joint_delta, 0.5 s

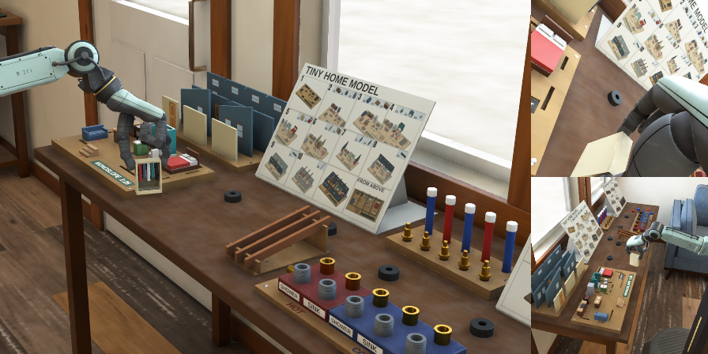R joints -54 -13 112 -21 -64 10, 371 286 88, 19 -18 -96, 74 68 2, 33, tips 20 21 149, 19 91 150, 8 54 76, -14 51 67. Torso joints 785. Base. Camera 1340 -1194 721, -39 85 -36, 91 42 2

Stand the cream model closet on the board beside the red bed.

R553487513693558202485t501511499i501490499m500500500r500500500
